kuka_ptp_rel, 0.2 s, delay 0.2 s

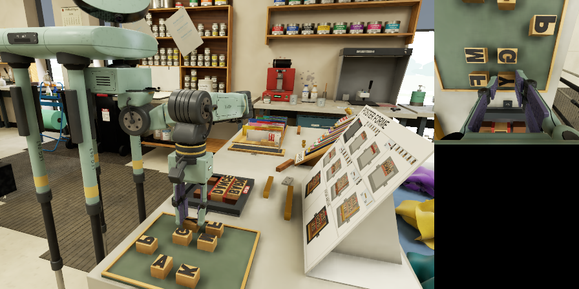R joints -10 99 80 106 79 96 -8, 571 -330 36, 0 0 -100, -100 -1 0, 33. Torso joints 618. Base. Camera 787 -818 365, -29 91 -29, 95 31 2

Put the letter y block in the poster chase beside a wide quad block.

PTP_REL {A1 -0.38, A2 1.31, A3 -1.67, A4 -0.40, A5 -1.71, A6 1.26, A7 0.25}
GRIP(27.5)
